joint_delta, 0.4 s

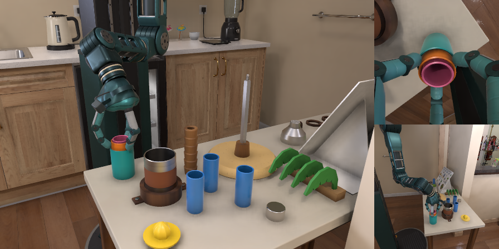R joints 75 -4 105 37 -85 113, 222 -272 877, 0 0 -100, -99 10 0, 49, tips 0 -32 152, 29 17 153, -28 16 153. Torso joints 801. Base. Camera 795 -721 1202, -58 73 -37, 78 63 0

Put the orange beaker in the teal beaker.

R500500492500506495517t500490500i507504500m491504500 B500500500
